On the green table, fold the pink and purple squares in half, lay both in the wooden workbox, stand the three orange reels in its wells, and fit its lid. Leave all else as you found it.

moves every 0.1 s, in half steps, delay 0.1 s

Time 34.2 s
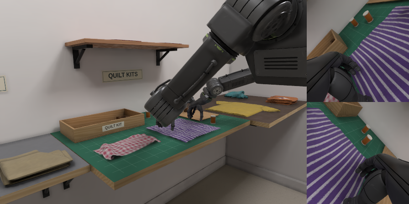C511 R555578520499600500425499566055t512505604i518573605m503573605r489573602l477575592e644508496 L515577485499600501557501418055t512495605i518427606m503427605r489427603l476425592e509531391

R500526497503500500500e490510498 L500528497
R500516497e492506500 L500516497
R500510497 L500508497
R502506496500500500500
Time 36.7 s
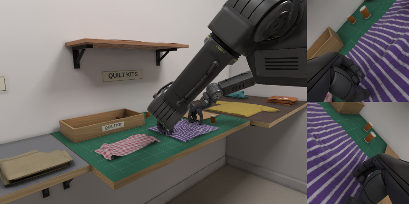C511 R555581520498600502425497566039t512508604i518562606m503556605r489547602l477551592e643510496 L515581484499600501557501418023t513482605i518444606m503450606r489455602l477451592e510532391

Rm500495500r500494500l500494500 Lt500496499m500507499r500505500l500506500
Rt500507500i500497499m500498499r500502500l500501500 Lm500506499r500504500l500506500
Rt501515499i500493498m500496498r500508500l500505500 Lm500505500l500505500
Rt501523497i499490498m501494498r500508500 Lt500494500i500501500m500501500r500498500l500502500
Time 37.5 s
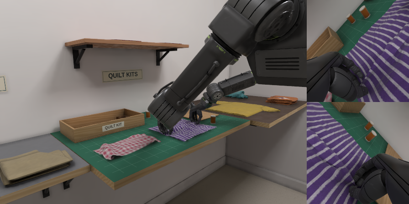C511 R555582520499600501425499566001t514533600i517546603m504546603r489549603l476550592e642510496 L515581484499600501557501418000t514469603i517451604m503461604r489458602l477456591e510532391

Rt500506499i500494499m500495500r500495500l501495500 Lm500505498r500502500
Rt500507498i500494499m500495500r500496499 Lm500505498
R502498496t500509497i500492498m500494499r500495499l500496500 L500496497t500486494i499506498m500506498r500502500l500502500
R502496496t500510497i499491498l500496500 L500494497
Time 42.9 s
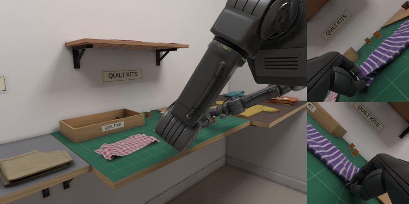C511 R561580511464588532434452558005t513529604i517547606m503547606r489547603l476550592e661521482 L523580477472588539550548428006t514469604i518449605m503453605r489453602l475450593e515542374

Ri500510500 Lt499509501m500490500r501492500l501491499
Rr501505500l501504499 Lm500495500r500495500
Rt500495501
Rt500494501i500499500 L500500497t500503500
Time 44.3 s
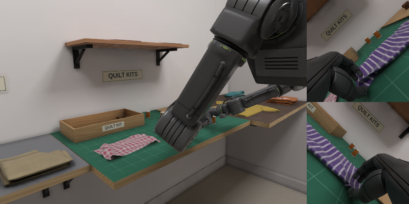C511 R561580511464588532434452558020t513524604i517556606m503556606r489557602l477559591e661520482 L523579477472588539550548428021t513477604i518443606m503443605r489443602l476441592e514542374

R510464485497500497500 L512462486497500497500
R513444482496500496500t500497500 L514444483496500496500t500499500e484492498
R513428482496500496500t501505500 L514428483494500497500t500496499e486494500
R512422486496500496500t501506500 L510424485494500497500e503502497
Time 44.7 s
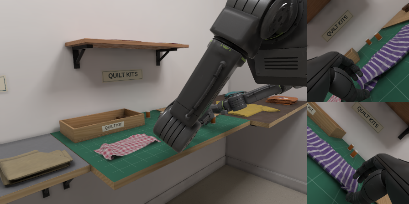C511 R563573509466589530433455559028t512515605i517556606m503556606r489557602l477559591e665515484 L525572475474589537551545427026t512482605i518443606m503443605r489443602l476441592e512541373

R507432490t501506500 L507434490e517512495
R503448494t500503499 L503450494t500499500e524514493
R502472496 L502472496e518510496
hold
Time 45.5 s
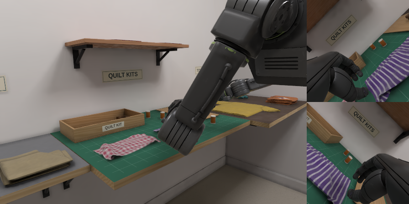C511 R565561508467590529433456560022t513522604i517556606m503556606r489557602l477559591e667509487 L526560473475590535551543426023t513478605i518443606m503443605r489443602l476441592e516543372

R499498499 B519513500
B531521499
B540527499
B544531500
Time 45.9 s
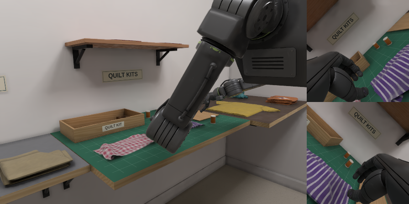C511 R551561511467590529433456560022t513522604i517556606m503556606r489557602l477559591e653509490 L512560477475590536551544426023t513478605i518443606m503443605r489443602l476441592e501543376

B543531500
B538526500
B529519500
B516511500
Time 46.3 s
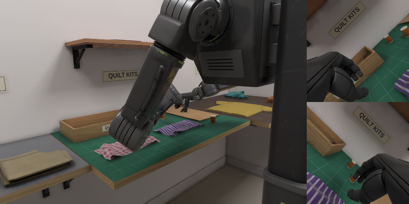C511 R530561516468590529433457560022t513522604i517556606m503556606r489557602l477559591e633509495 L491561482476590536551543426023t513478605i518443606m503443605r489443602l476441592e482543381

hold
hold
hold
hold
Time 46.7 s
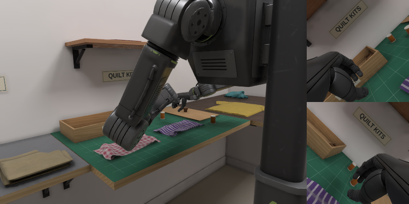C511 R530560516467590529433456560022t513522604i517556606m503556606r489557602l477559591e632509495 L492560482475590536551544426023t513478605i518443606m503443605r489443602l476441592e481543381

hold
hold
hold
hold
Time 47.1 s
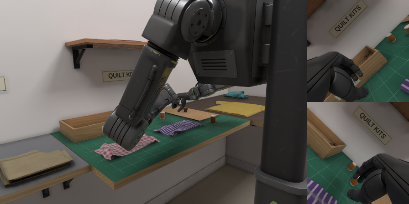C511 R529561516467590529433457560022t513522604i517556606m503556606r489557602l477559591e632509495 L491561482475590535551543426023t513478605i518443606m503443605r489443602l476441592e481543381

hold
hold
hold
hold
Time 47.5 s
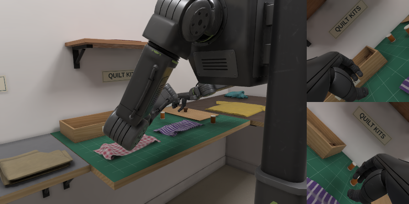C511 R529561516467590529433457560022t513522604i517556606m503556606r489557602l477559591e632509495 L491561482475590535551543426023t513478605i518443606m503443605r489443602l476441592e481543381

R495498486499500499500t500495500i500505500m500505500r500505500l500505500 L495498486499500499500t500505500i500495500m500495500r500495500l500495500e506506486
R488498470496498496500t500494500i500506500m500506500r500506500l500506500 L488500470494502497500t500506500i500494500m500494500r500494500l500494500e508510470
R476498446495498491500 L476500446492502494500
R463498424490496487500 L465500426487504493500
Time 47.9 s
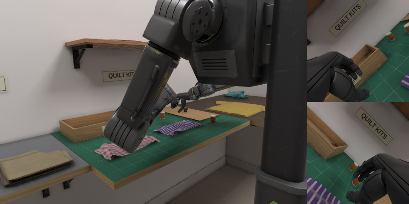C511 R527561510470592526431460561033t512517604i518562606m503562606r489562602l477564591e630511495 L488561476478592532551539424034t512484605i518438606m503438605r489437602l476436592e481544376

R451498406488496484500 L455500407485504490500
R446498394486494483500 L450500399482504487500
R444498390486494483500e415554498 L450500396480504488500e445458411
R448498394486494483500 L453498399480504488500e445450414
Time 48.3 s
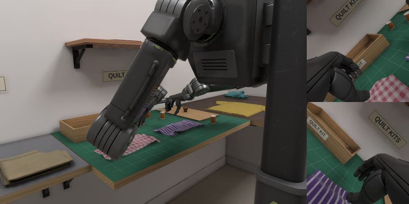C511 R518561494478596518426472561034t512516604i518562606m503562606r489563602l477565591e618520495 L481561460485596524551528419034t512484605i518437606m503437605r489437602l476436592e472539361

R461498419490494487500 L463498421485502493500e458456433
R474498444493496490500 L476498446489502494500
R484498463496498493500 L485500464493502496500
R484498466496498496500e460500508 L488500470494500497500
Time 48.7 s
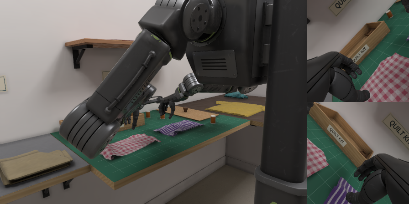C511 R512561481485598513423481561034t512516604i518562606m503562606r489563602l477565591e607526494 L475561448489598516551519416034t512484605i518437606m503437605r489437602l476436592e466532350

R484498466494498497500e447464537 L486498471494500497500
R477496456493496498500e412412570 L488498470494500497500
R481498460493496496500e377354588 L486500469494502497500
R478504454493498490500e340332567 L476504449492502494500
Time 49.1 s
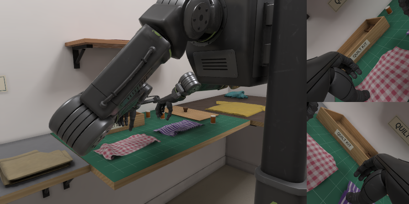C511 R508561474486599509421483559034t512516604i518562606m503562606r489563602l477565591e592513504 L473561443491599513551516416034t512484605i518437606m503437605r489437602l476436592e464529345

R472508439492500483500e324354525 L463508424486504491500
R463514421490498481500e340410484 L458516410483504488500
R461520413489496483500e369456462 L458522410483504488500
R468522429490496487500e405478461 L468522429486502491500
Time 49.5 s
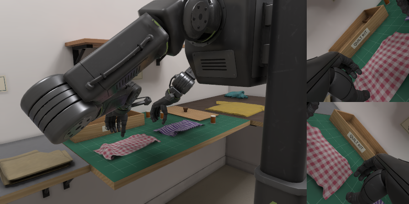C511 R502564461496600503419495559034t512516604i518562606m503562606r489563602l477565591e563494505 L466564428498600505550505413034t512484605i518437606m503437605r489437602l476436592e459515333

R478518451493498490500e430480467 L478518451490502496500
R489510474e459484481 L492510474
hold
hold
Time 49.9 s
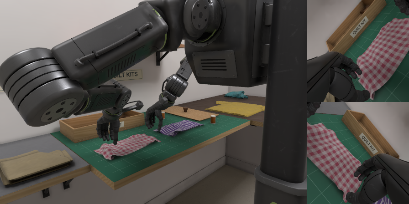C511 R499566454500600501419500558034t512516604i518562606m503562606r489563602l477565591e554491500 L463566422500600500549500413034t512484605i518437606m503437605r489437602l476436592e457508328

R503500500
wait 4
R504500502 L504500502
hold
R504500502
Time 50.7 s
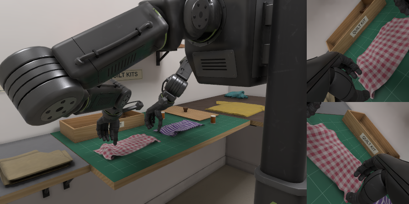C511 R499566454500600500419500558034t512516604i518562606m503562606r489563602l477565591e554492500 L463566422500600500549500413034t512484605i518437606m503437605r489437602l476436592e457509328

hold
L503498500
hold
R501502501500498500500 L504502502
R501510507 L506510503500498500500
R501522513500496503500 L507522504503496500500
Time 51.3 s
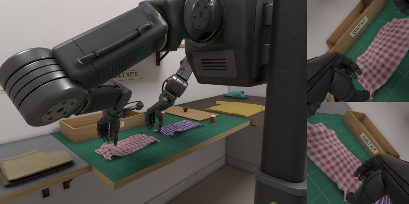C511 R499567455500600500418500558034t512516604i518562606m503562606r489563602l477565591e554492500 L463567422500600500549500413034t512484605i518437606m503437605r489437602l476436592e458510329

R500538517501496504500 L507538504504496502500
R500550514501496504500e504524496 L507550504503496503500
R500554508503496503500 L506554503
R501548504 L504548502501498501500
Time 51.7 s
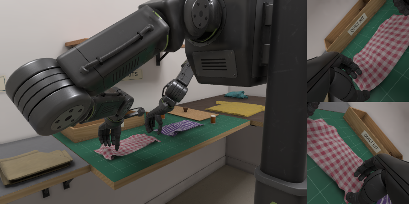C511 R499576458498600501417498556034t512516604i518562606m503562606r489563602l477565591e556496500 L464576423499600502551502414034t512484605i518437606m503437605r489437602l476436592e461515330

R501538501 L503538500
R503528500 L503526500
R503518500 L503516500
R503510500 L503508500
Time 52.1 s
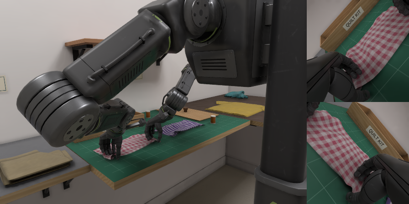C511 R499581458498600502417498555034t512516604i517562606m503562606r489563602l477565591e556500499 L464581423499600502552503414034t512484605i518437606m503437605r489437602l476436592e463518330

hold
hold
R497506503t500501501i500497500m500498500r500498500l500498500 L498504504t501498500i500502500m500502500r500502500l501502500
R494506506t500505501i500494500m500495500r500494500l500494500 L497504508t501495500i500506500m500505500r500505500l501505500
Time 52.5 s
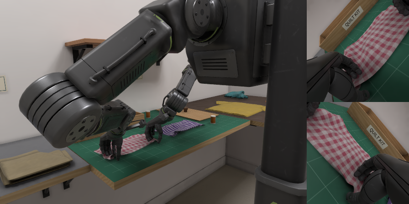C511 R499581458498600502417497555034t512516604i517562606m503562605r489563602l477565591e556500499 L464581423499600502552503414034t512484604i518437606m503437605r489437602l476436592e463518330

R491506508t500505500i500494500m500495500 L494504511r500505500l500505500
R490506510t501507500i500494500m500495500r500494500l500495500 L493504513i500506500m500505500r500505500l500505500
R488506511t501509500i500494500m500495500r500494500l500495500 L493504513i500506500m500505500r500505500l500505500
R488506511t501510499i500494500m500495500r500494500l500495500 L493504513i500506500m500505500r500505500l500505500
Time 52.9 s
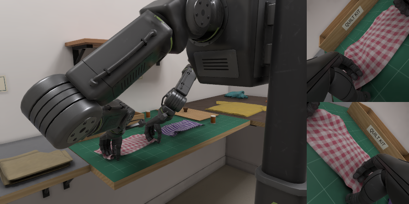C511 R497581458499600501417498555031t512512605i517555606m503556605r489556602l477558592e555500499 L463581424499600502552502414031t512486605i518444606m503443605r489443602l477442592e463519332

R490506510t501512499i500493500m500495500r500494500l500495500 L494504511t501497499i500506499m500505500r500505500l500505500
R491506508t501515499i500494500m500495500r500494500l500495500 L494504508i500506499m500505500r500505500l500505500
Ri500494500m500495500r500494500l500495500 L497504506i500505500m500504500r500505500l500505500
Rt501514499i500493500m500495500r500494500l500495500 Lm500504500r500506500l500505500
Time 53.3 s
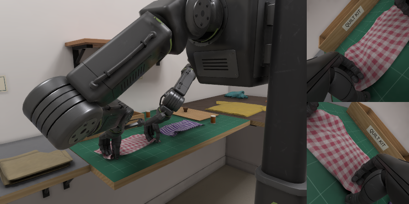C511 R496581459499600501417498555023t511514606i517547606m503550605r489548603l477552592e555499499 L462581426499600502552502414024t512487604i518451605m503450605r489449602l477448592e462520333

R498504504t501514499i500493499m500495500r500494500l500495500 L500502503t500497500i500504500m500504500r500506500l500505500
R501502504t501513499i500493498m500494500r500494499l500495500 L500500500i500505500m500504500r500506500l500505500
Rt501513499m500494500r500494499l500495500e496498498 Lm500504500r500506500l500505500
Rt501513498m500494499l501495500 Li500505499m500504500r500506500l500506500
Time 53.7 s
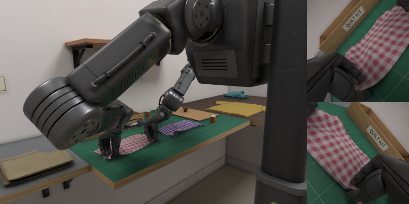C511 R495581460499600501417498555008t512521606i517539605m503543606r489541602l476546592e555499499 L462581427499600503552503414016t513484604i518455606m503455605r489456603l476454592e462520333

Rt500513499m500495500l501495500 Li500506498m500504500l501505500
Rt500512499 Lm500504500
Rt500512499m500498500 Lm500504500
Rt501511498 Lt501490499i499500500m500501500
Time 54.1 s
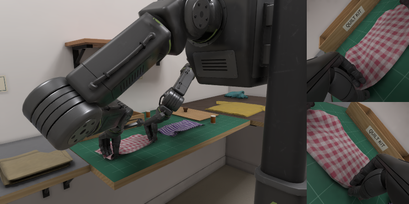C511 R495581460498600501417498555001t512526607i517539604m503539606r489538602l477540592e555499499 L462581426499600502552503414011t512484604i518461604m503459605r489461603l477460592e462520333

Rt502521493i499494497m501496497 Lt502480496i499505498m501503498
R500502503t503529489i499489495m501493496 L500498500t502474493i499509496m501505497
R501496504t503529488 L499490499t501482495i499508497
R503486509t503527490 L494482500t501485495
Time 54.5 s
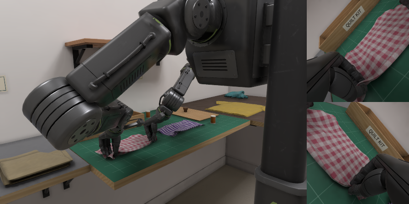C511 R495581460498600501417498555000t512528606i516539604m503539606r489538602l477540592e555498499 L462581426499600502552503414000t513473603i516461604m504462604r489461603l477460592e462520333

R504474513t503526490i500490495m502495497 L492472500m500504499
R501466513501500501500 L490466501501500501500t502485495i502509496
R498464510t502525491 L493464507
R491466505501500504500i497492496 L496466510503500503500
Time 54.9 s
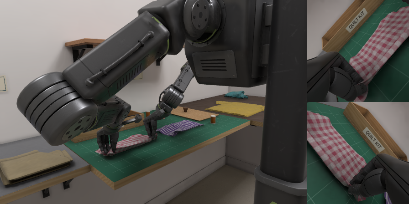C511 R495577462498600502417497555000t513528606i520538604m504539606r489538602l477540592e556495501 L460576427498600503552503414000t512473604i515462604m503464604r489461603l477460592e460517332

R486472503t501524491e493478501 L500472514t502485496
R487478501i496493497 L503478514
R493488498501500501500 L504488510503500500500
Rt503523492 L504494504
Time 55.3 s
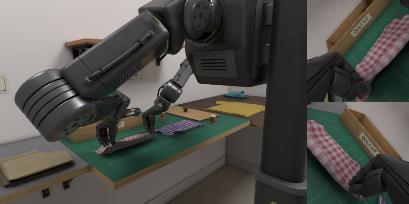C511 R493572462496600502417496555000t511529606i518538604m504540606r489538602l477540592e555492501 L459571429497600504552505414000t512473604i515462604m503464604r489461603l477460592e460517333

hold
hold
hold
R501498501 L503498500
R497488506501500501500 L497488506501500501500i502508497
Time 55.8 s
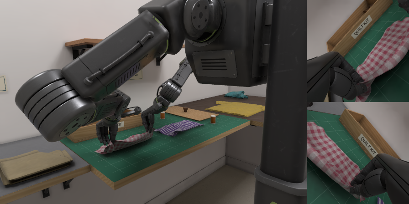C511 R492572462496600503417495555000t510529606i516539604m504540606r489538602l477540592e555492501 L460571429498600505552505415000t512473604i515462604m503464604r489461603l477460592e460517333

R490474513503500503500 L490474513503500503500
R478452526504500507500 L477452525507500504500
R467430538507500510500e507454513 L467430538510500507500
R458412549508500514500e507440513 L457412547514500509500i496506497
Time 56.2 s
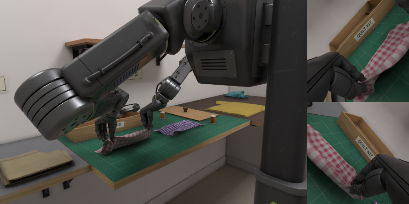C511 R489566466493600505417492555000t510529606i516539604m504540606r489538602l477540592e556487502 L456566433496600507552508415000t514472604i521463604m503464604r489461603l477460592e458516335

R454404553510500516500 L451402553515500510500
R449402557512500519500 L447402557518500510500t501486495
R445406561514500520500 L445406561520500512500e477488539
R443420568512502519500 L442420570520502512500i498508496
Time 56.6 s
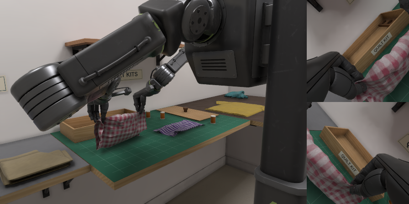C511 R480549476483598511418480554000t510529606i516539604m504540606r489538602l477540592e558477504 L447548443490598517551520416000t513471604i518462604m503464604r489461603l477460592e453513341

R442438575511502517500e506472503 L438438577520502512500
R439460584510504516500e500488500 L432460588517502509500
R437476591510504513500e489496494 L429476596514504509500
R437486593508506511500e483506491 L429486602513504507500
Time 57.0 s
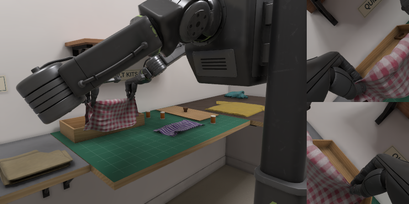C511 R466538492473594519422467554000t510529606i516539604m504540606r489538602l477540592e558473504 L433538460484594529547533418000t512471604i515461604m503464604r489461603l477460592e451515354

R436490595507504510500e482512490 L429492602513504507500
R436494592508504511500e475520488 L427494600513504507500
R436496592508504511500 L427498598511504509500
R433502589510504513500 L427504595513502510500
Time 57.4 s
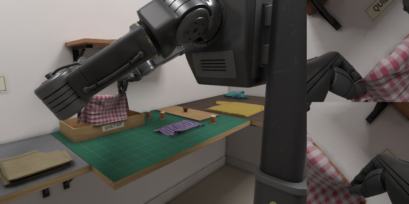C511 R455536508469592523425461554000t510529606i516539604m504540606r489538602l477540592e554476502 L420536477482592535544539419000t512471604i515461604m503464604r489461603l477460592e450516371

R430508589510502513500e451544464 L429510590514500509500
R433514584510500516500e447552456 L433512584514500509500
R440514574510500513500e444554448 L440512574514500509500
R456512556508500511500e450550451 L454512556513500507500
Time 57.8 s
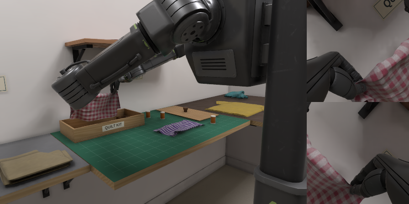C511 R442538524462588528429453552000t510529606i516539604m504540606r489538602l477540592e545484495 L407538494478588542541547422000t512471604i515461604m503464604r489461603l477460592e452513388

R472506535 L470508535508498506500
R488502517 L486504517
R498500504503500503500
hold
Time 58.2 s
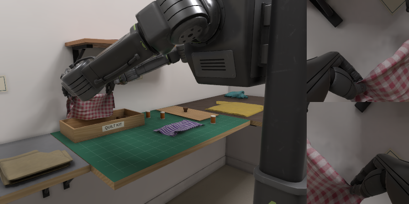C511 R436539531459586531431449551000t510529606i516539604m504540606r489538602l477540592e541488490 L401539500476585546540552425000t512471604i515461604m503464604r489461603l477460592e453511395

hold
hold
hold
hold
